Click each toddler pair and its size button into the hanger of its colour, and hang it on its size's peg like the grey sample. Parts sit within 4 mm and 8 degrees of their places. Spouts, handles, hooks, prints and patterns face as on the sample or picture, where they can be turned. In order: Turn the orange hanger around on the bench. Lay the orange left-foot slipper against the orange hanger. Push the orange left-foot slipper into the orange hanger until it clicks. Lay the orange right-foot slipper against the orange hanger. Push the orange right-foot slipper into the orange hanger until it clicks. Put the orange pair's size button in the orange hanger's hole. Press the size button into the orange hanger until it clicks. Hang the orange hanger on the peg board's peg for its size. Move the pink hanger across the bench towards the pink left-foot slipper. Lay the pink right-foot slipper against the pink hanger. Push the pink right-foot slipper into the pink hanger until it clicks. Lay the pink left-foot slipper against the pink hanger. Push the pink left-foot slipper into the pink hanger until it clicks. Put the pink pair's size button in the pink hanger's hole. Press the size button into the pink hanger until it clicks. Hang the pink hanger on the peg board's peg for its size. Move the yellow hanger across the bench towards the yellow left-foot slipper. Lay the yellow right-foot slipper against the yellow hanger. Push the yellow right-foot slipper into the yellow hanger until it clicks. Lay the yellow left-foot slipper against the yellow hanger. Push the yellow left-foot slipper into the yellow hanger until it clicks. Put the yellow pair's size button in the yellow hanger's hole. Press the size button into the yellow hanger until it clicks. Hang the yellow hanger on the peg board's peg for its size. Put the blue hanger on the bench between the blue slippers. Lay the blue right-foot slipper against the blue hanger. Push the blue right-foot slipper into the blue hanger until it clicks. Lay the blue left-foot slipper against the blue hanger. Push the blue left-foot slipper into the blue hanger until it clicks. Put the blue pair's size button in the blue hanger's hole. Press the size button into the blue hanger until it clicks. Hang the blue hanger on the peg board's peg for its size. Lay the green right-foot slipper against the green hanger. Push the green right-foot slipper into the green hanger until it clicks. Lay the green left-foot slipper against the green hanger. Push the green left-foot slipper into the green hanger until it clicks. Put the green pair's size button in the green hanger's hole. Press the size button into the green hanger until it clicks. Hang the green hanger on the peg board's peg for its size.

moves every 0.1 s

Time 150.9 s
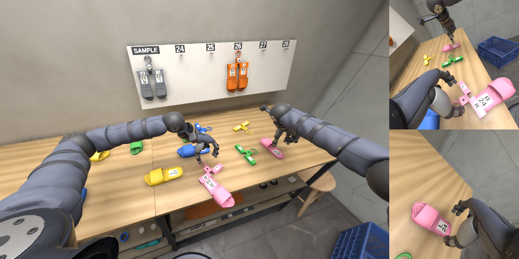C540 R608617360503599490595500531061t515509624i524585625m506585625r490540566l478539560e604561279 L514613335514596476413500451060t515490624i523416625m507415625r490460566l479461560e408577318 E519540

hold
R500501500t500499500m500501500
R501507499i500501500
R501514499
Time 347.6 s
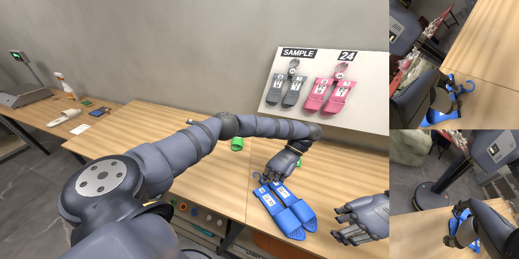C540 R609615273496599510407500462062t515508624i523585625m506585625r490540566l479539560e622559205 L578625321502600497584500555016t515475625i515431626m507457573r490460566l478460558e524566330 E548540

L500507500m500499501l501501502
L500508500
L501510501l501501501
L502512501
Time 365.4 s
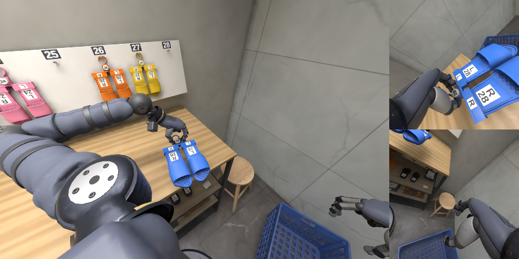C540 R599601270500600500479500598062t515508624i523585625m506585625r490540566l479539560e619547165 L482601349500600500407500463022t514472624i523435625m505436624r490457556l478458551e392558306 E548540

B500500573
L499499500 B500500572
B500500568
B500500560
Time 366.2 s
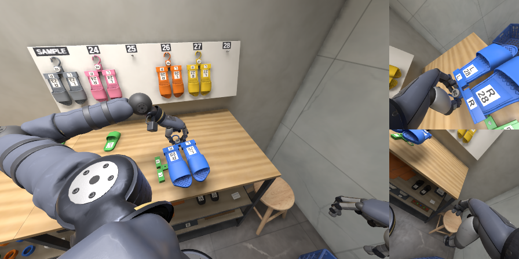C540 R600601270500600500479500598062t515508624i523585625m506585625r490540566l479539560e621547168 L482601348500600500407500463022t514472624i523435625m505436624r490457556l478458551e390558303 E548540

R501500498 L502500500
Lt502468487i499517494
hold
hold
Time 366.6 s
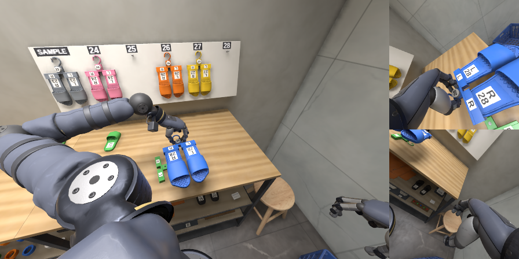C540 R600601270500600500479500598062t515508624i523585625m506585625r490540566l479539560e621547168 L482601349500600500407500463022t513472624i525436625m505435624r490457556l478458551e390558303 E548540

hold
L505495506501500500500
L511490514504500501500
L517484523507501502500
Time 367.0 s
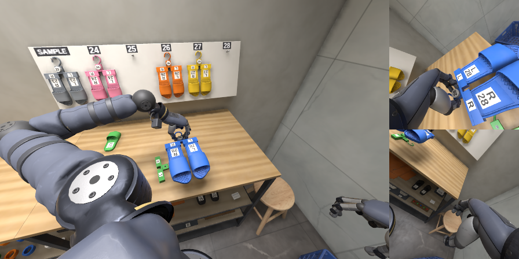C540 R600601270500600500479500598062t515508624i523585625m506585625r490540566l479539560e621547168 L485598353499600504407500463022t513472624i525436625m505435625r490457556l478458551e391557307 E548540

L522480529509501502500
L527475535511502503500
L530472539514502503500
L532471541517502504500
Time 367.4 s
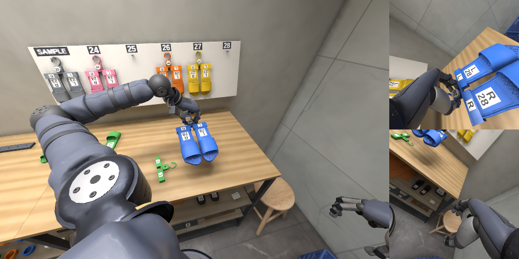C540 R600601269500600500479500598062t515508624i523585625m506585625r490540566l479539560e621547168 L497587369495597523406503466022t513472624i525436625m505435625r490457556l478458551e401555323 E548540

L532471541518502505500t505468487i497516494m500516493
L532472541519502505500
L532472541520502505500
L531472541521502505500
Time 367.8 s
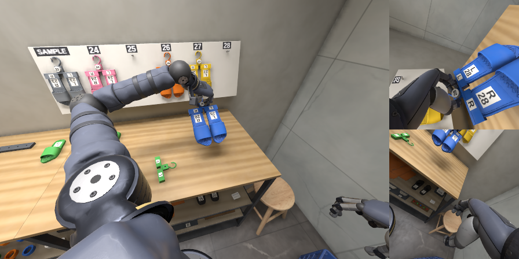C540 R600601269500600500480500598062t515508624i523585625m506585625r490540566l479539560e621547168 L511574389489586549405504470022t514472624i524436625m505435624r490457556l478458551e417554338 E548540

L531472541521502506500e536494523
L531473541521502506500e537492520
L532472542521502506500e537492518
L531472542520502506500
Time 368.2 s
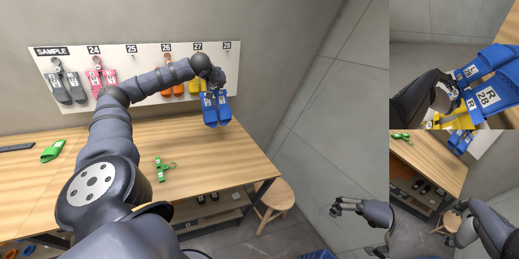C540 R600601269500600500479500598062t515508624i523585625m506585625r490540566l479539560e621547168 L525562408483566573404504474022t514472624i524436625m505435624r490457556l478458551e433551347 E548540

L531473542520502506500
L531474543520502506500
L531474543519501506500
L530474542517501506500
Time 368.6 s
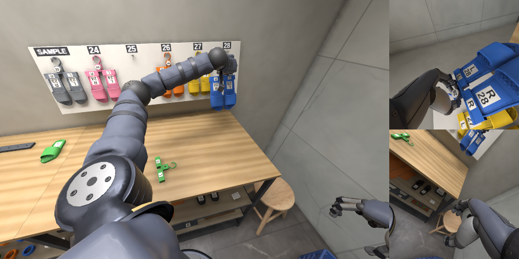C540 R600601269500600500479500598062t515508624i523585625m506585625r490540566l479539560e621547168 L537551425480546587403503476022t514472624i524436625m505435624r490457556l478458551e450549353 E548540

L529474541516501506500e542490505
L526476537513501505500e537489501
L521479531510501503500
L515485523507501502500
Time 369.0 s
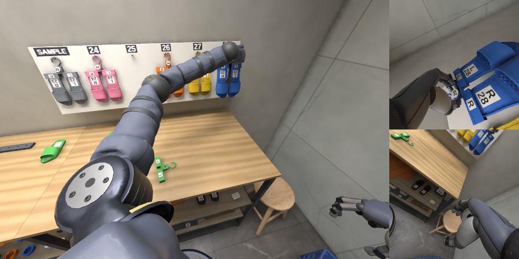C540 R600601269500600500479500598062t515508624i523585625m506585625r490540566l479539560e621547168 L549539442478526594403500478022t514472624i524436625m505435624r490457556l478458551e468545354 E548540

L509490515505501501500
L504494508503500501500
hold
L499499500
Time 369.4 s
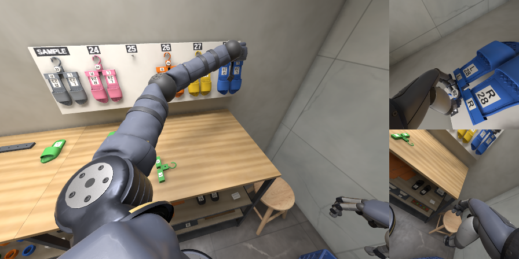C540 R600601269500600500479500598062t515508624i523585625m506585625r490540566l479539560e621547168 L551537445478523595403500478022t514473624i524436625m505435624r490457556l478458551e473544353 E548540

Lt505468487i497517494
hold
hold
L498501508498500499500
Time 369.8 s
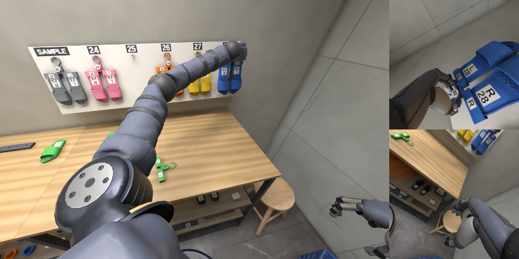C540 R600601269500600500479500598062t515508624i523585625m506585625r490540566l479539560e621547168 L551538445478523595402500478022t515473624i524436625m505436624r490457556l478458551e473544353 E548540

L497503516497500498500
L496505520497500499500
L496506520498500500500
L496505518
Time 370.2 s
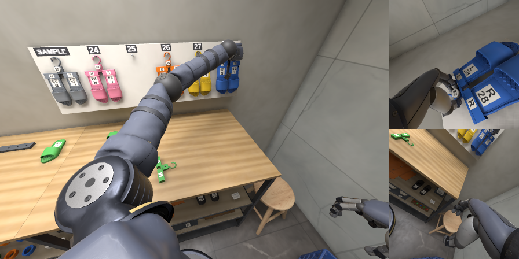C540 R600601269500600500479500598062t515508624i523585625m506585625r490540566l479539560e621547168 L549540454478527594403500477022t515473624i524436625m505436624r490457556l478458551e478543352 E548540

L497505513
L498506508
L499506503
hold
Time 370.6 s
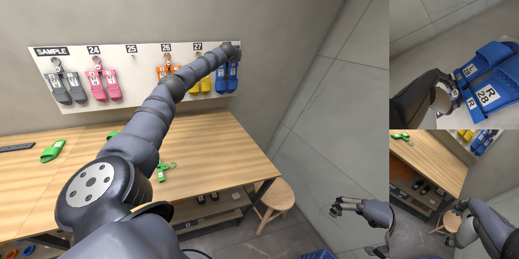C540 R600601269500600500479500598062t515508624i523585625m506585625r490540566l479539560e621547168 L548542457478527594403500478022t515473624i524436625m505436624r490457556l478458551e481544352 E548540

L500500500
L500500500
hold
Lt503475491i498513495m500511495
L499500500t501491498i499505499m500504499
L499500501t500501500i500499500m500499500
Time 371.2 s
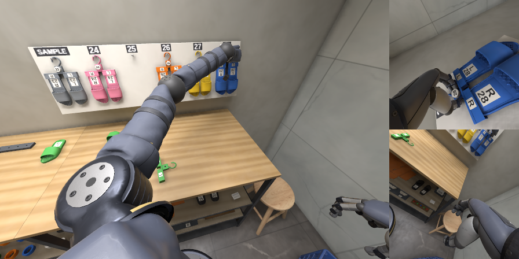C540 R600601269500600500479500598062t515508624i523585625m506585625r490540566l479539560e621547168 L548543457478527594403500478023t515473624i523435625m505435625r490457556l478458551e481544352 E548540

Lt500502500i500498500m500498500
Lt500503500i500497500m500497500
Lt500503500i500496500m500496500
Lt500508500i500490500m500492500r500502504l500501504
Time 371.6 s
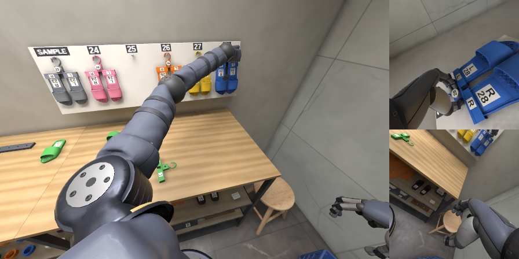C540 R600601270500600500479500598062t515508624i523585625m506585625r490540566l479539560e621547168 L548543457478527594403500478029t515476624i523433625m505432625r490457556l478458551e481544352 E548540

Lt500508500i500490500m501494500l500501503
Lt500505500i500491500r500502507l501502505
L500500499t500503500i501492499m501496500r500500504l500500503
L502497493t500509500i500485499m500488500r500500504l500500503
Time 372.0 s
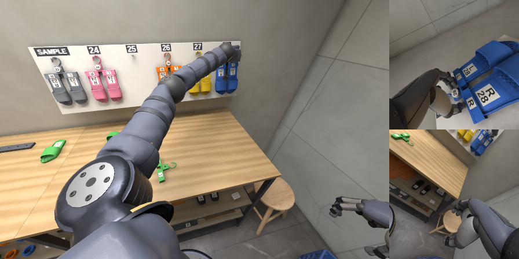C540 R600601270500600500479500598062t515508624i523585625m506585625r490540566l479539560e621547168 L548542457478527594403500478045t514483624i524421625m506425625r490459562l478460556e481544352 E548540

L504492485t501510500i500489500m500488500r500500502l500500502
L505486473500500498500i500496500r500500502
L502485466499499496500t500503500r500500502l501500501
L484496466498497491500i500502500l501500501e460502503
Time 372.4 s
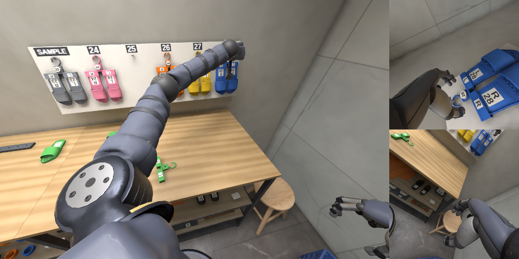C540 R600601270500600500479500598062t515508624i523585625m506585625r490540566l479539560e621547168 L550538447479528594403503477065t515493624i524412625m506414625r490459565l478460558e474544353 E548540

L465510469496495485500r500501501
L451520475495493480500l500501501
L447524479495492478500
L447525480495490477500
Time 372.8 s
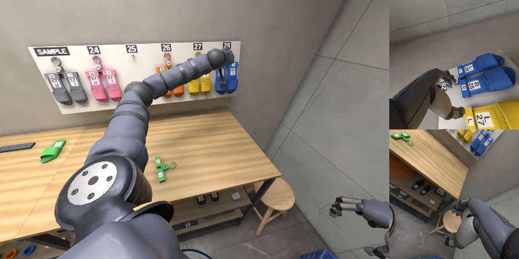C540 R600601269500600500479500598062t515508624i523585625m506585625r490540566l479539560e621547168 L535544436479537590408524469065t515493624i524413625m506413625r490460566l479461559e449551352 E548540

L448525479495489476500
L448524480494487475500
L447524480493485474500
L447525481493484473500
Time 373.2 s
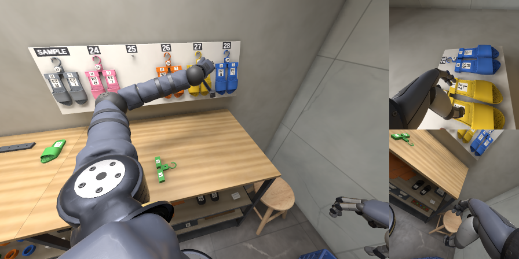C540 R600601270500600500479500598062t515508624i523585625m506585625r490540566l479539560e621547168 L509556426481554582433554449065t515493624i524413625m506413625r490460566l478461559e427556345 E548540

L447525481493482474500
L447525481492480474500
L447525481492479474500
L447525481492478475500
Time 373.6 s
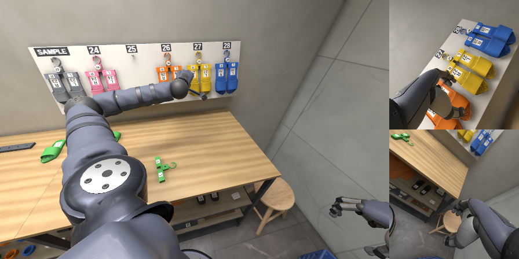C540 R600601269500600500479500598062t515508624i523585625m506585625r490540566l479539560e621547168 L487567417484569571474567430065t515493624i524413625m506413625r490460566l478461559e412554334 E548540

L447525481491476476500e478496480
L447526481490474477500e479499480
L447526481490474478500e481499479
L447526481490473480500
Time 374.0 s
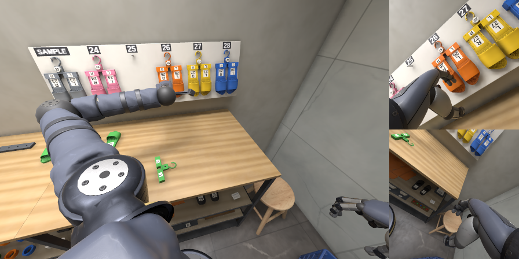C540 R600601269500600500479500598062t515508624i523585625m506585625r490540566l479539560e621547168 L464578408488582556524557422065t515493624i524413625m506413625r490460566l478461559e403553325 E548540

L446525481490472481500
L447525481489471483500
L447525481489471484500
L448525481490472486500
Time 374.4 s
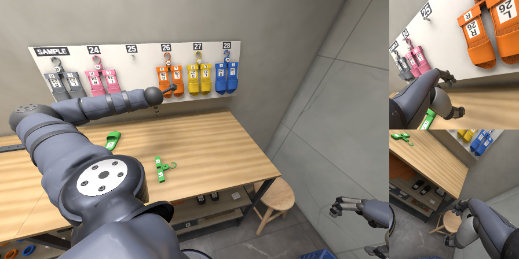C540 R600601269500600500479500598062t515508624i523585625m506585625r490540566l479539560e621547168 L441589399492592539568534435065t515493624i524413625m506413625r490460566l478461559e396551316 E548540

L447525481490472488500e490503483
L447525481489473490500e492505486
L448525481489474491500
L449525481490474492500
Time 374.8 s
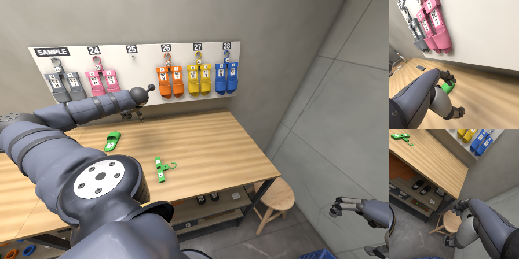C540 R600601270500600500479500598062t515508624i523585625m506585625r490540566l479539560e621547168 L421600391495597523591514461065t515493624i524413625m506413625r490460566l478461559e392553309 E548540

L448525481491475494500
L449524481491477495500
L450523481492479496500e496503491
L456521483493483498500e497504493
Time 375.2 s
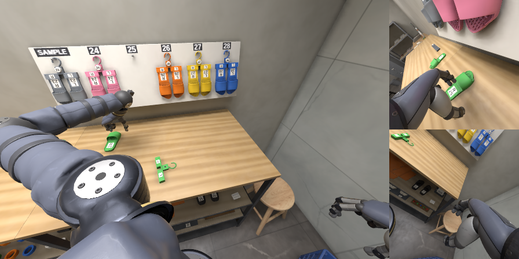C540 R600601270500600500479500598062t515508624i523585625m506585625r490540566l479539560e621547168 L396612381499600507600501499065t515493624i524413625m506413625r490460566l478461559e390553304 E548540

L464518486494487499500
L474512490496491499500
L482508494498494500500
L491504497499497500500
